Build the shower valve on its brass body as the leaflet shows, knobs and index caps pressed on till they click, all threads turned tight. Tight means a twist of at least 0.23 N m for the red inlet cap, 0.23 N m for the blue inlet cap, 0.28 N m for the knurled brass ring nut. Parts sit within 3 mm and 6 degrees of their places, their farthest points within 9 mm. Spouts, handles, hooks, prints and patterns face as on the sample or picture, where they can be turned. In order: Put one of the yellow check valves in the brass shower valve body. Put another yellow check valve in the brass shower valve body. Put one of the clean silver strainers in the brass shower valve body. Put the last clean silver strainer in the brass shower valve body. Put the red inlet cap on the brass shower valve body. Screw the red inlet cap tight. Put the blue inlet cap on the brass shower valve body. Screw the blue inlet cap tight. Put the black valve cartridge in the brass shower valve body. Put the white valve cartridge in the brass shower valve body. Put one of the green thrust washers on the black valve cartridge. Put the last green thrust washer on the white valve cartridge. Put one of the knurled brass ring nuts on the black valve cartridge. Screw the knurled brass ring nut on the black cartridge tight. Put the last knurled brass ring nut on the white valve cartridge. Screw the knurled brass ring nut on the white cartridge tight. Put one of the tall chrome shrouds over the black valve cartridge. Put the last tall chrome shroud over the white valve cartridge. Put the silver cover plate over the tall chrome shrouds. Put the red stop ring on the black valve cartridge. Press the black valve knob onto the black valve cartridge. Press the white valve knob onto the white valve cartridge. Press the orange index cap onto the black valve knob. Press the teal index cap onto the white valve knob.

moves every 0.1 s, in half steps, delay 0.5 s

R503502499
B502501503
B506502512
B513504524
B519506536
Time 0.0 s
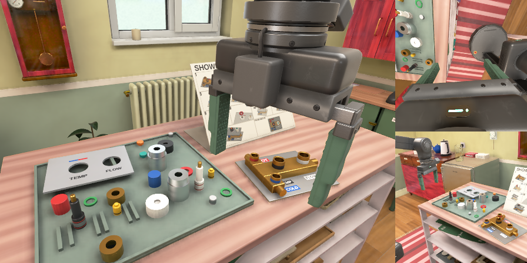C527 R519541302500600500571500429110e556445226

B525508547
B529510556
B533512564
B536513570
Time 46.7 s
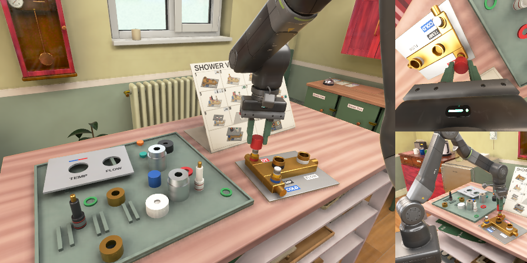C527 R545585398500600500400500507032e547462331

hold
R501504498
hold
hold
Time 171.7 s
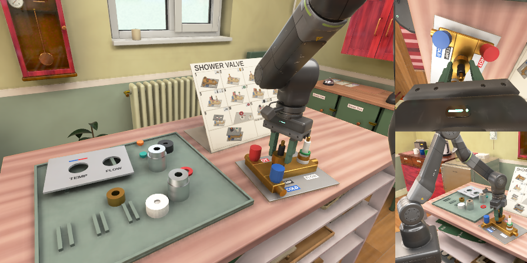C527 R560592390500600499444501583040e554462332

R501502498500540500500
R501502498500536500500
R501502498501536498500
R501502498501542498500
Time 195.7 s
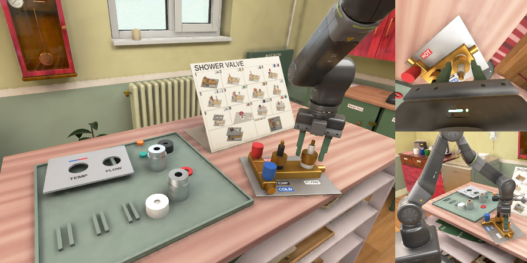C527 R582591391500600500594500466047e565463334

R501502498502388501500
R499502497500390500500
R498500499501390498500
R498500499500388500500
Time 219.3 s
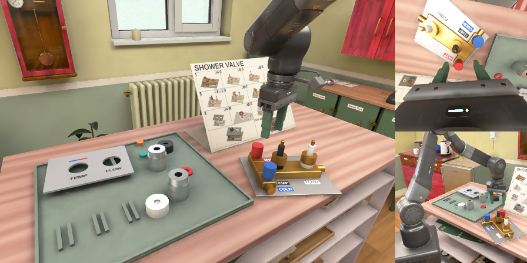C527 R550574392501600500430501429059e552456321

R396512501499490502500
R396512501500490500500
R398510502500490500500
R399510500501488503500
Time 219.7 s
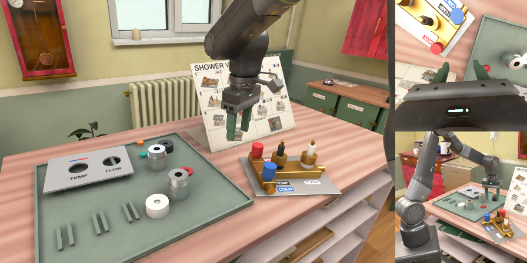C527 R527576393501600500435501424059e542458323

R399514500501488503500
R402514499500490500500
R415518501500490500500
R432520501501490503500
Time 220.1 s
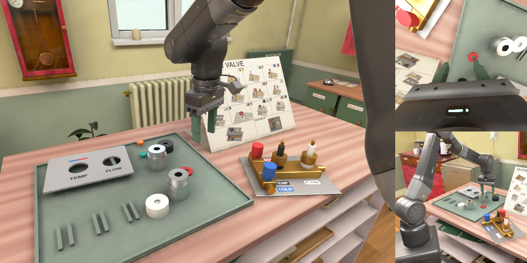C527 R504578393501600500441501419059e531463324

R458522498501492503500
R478522497502494501500
R493514500
hold
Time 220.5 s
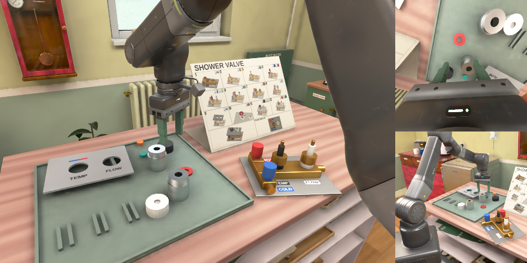C527 R483581394501600500448500415059e519469326

hold
hold
hold
hold
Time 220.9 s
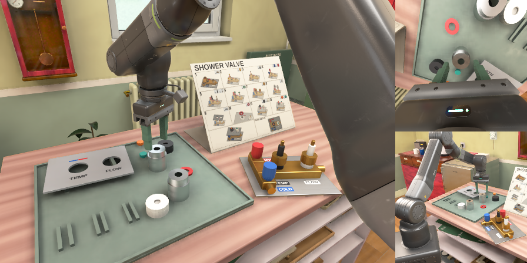C527 R474586394500600500453500412059e513474328

hold
R504500498
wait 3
R501518498
R502536497
R504536498
R503522499
R501510498
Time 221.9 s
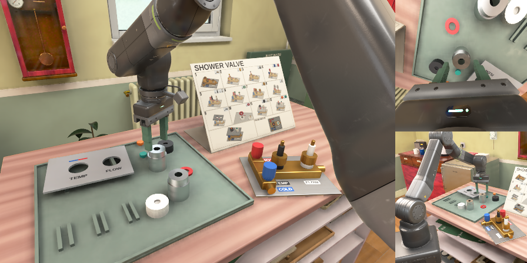C527 R474586394500600500453500412059e513475328

hold
R502500497
R504500498500500500481
hold
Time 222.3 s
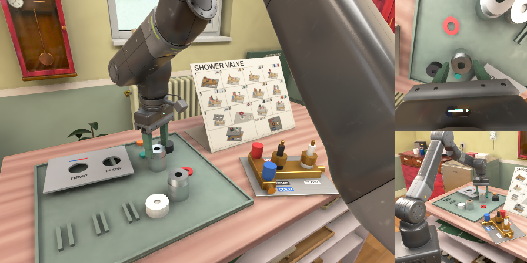C527 R475591394500600500453500412059e511477330

R501500498
hold
hold
hold
hold
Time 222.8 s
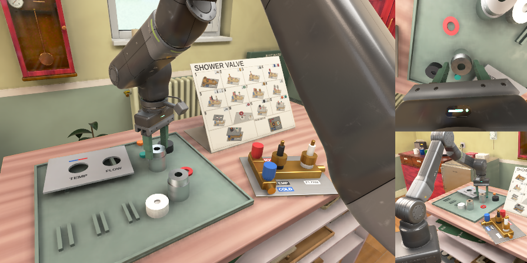C527 R475592394500600500453500412059e511477330

hold
R504478498500500500490
R511452498
R531434497
R553430497
R575436495
R594446493
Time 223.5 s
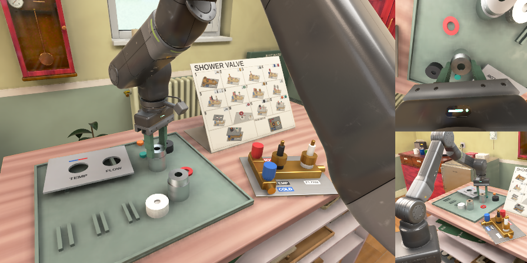C527 R475592394500600500453500412047e511478330

R605456493
R608464493
R608470493
R610474494
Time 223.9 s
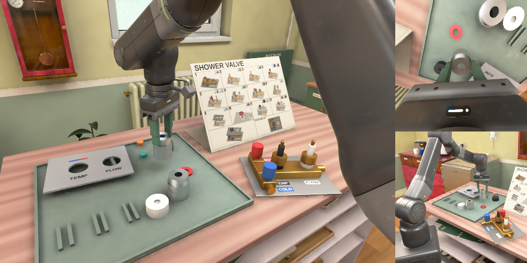C527 R479582394500600500453500412046e518470326

R611474492
R611474492
R611474492
R610474494
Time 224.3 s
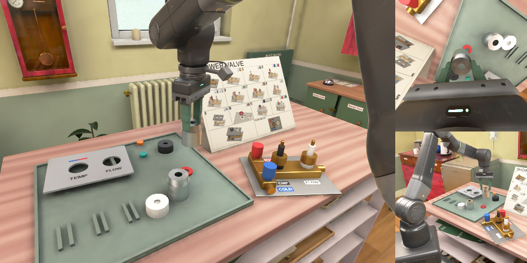C527 R502570393500600500453500412046e531461321

R611478492498502499500
R610486494
R601510493
R585536494
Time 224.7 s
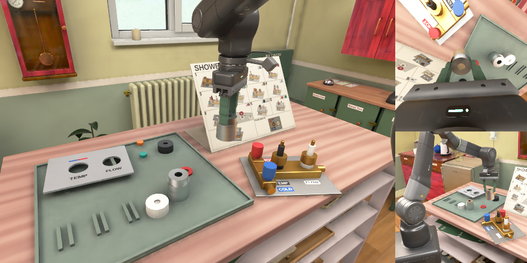C527 R522565392500600500453500412046e543455316

R551558496
R518566498
R501556498
R498538499
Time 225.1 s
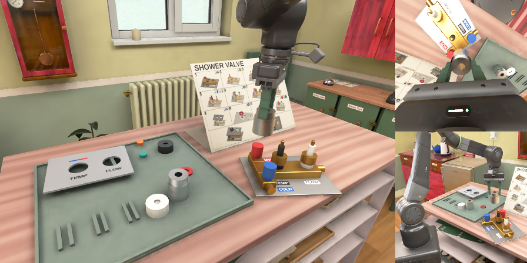C527 R546560390500600500452500412046e553452312

R499520497
hold
hold
hold
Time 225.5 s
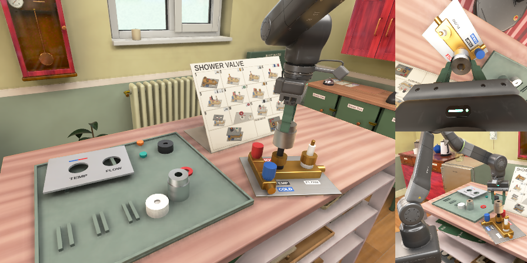C527 R561568390500600499452499412046e556454318

hold
hold
R498500499
hold
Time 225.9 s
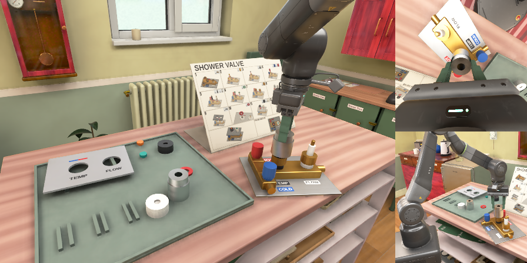C527 R560575390500600500452500412046e556455321

R499502497
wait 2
R501504498
R501510498502500501500
R499526497
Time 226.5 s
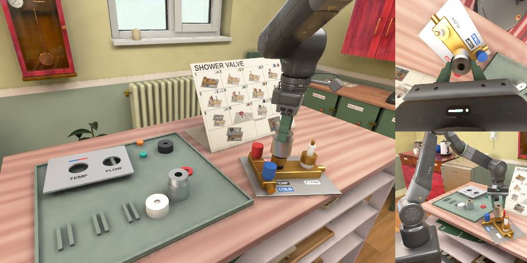C527 R560575390500600500452500412046e556455321

R499540497
R501544498
R501540498
R501530498
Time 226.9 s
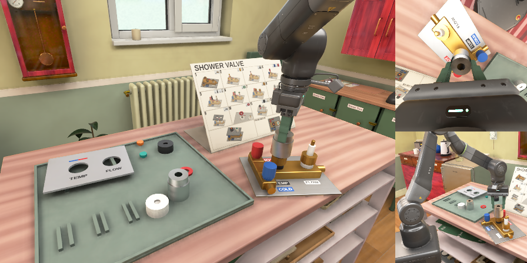C527 R560576390500600500452500412046e556455321

R499518497
R501508498
hold
hold
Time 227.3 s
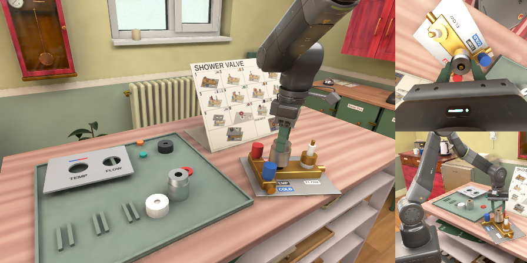C527 R560583390500600500452500412046e555458325

R501502498
hold
hold
hold
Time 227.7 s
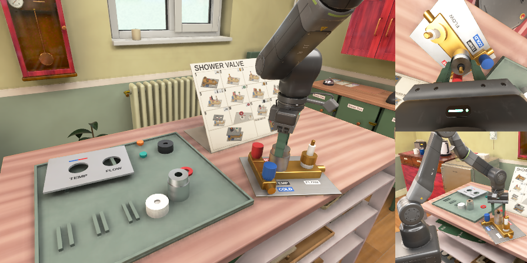C527 R560586390500600500452500412046e554459328

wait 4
R501500498500500500510
R501500498500500500508
hold
hold
R499496497
R499478497
R495456497
R484440492
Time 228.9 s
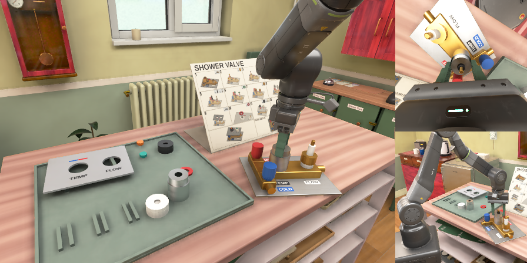C527 R560586390500600500452500412056e555459328

R462442484500498500505
R431464473
R408492465500498500500
R397508460500498500500
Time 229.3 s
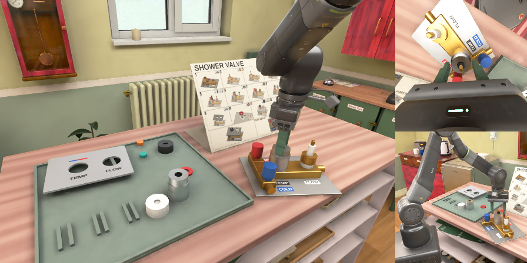C527 R560583390500600500452500412054e555458326

R396514462500496500500
R397516460
R397518460499498502500
R398516461499498502500
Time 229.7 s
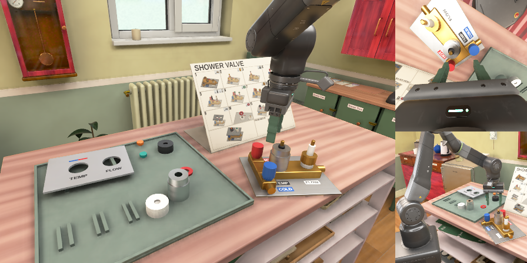C527 R549573386500600500453500412059e553454317

R398516461
R398518461501498503500
R402520463501496503500
R416522468
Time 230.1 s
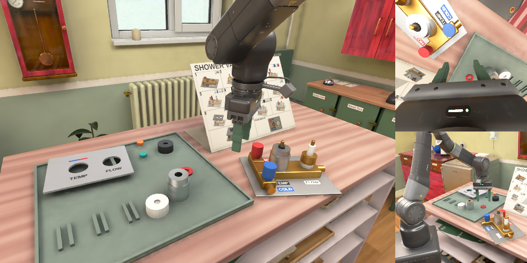C527 R530575379501600500455501411059e544453313

R436524474500498500500
R461526483
R479524491499498502500
R493514496
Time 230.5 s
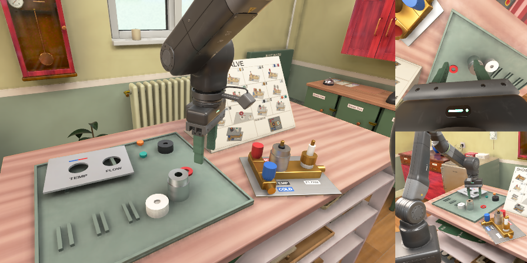C527 R505579370500600500456500410059e534455311

hold
R503502499
R503502499
hold
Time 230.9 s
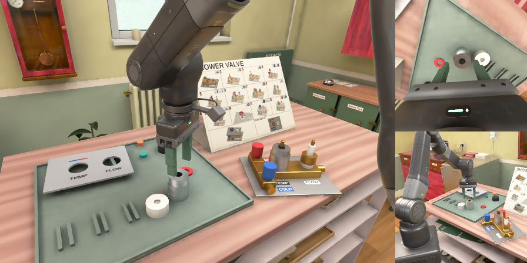C527 R492584365501600500457500410059e525458310

hold
R503500499
hold
hold
R503504499
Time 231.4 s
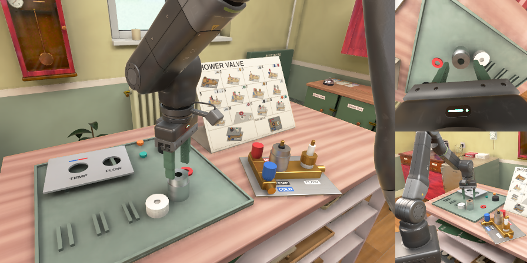C527 R492585365500600500458500409059e524459311

R503522499
R502538497
R502536497
R501522498
R503510499
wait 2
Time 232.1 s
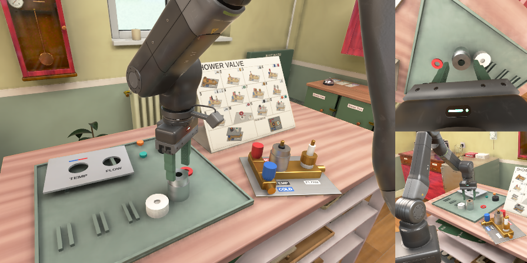C527 R492588365500600500458500409059e523460312

R501500498502500501481
hold
R501500498500500500500
hold
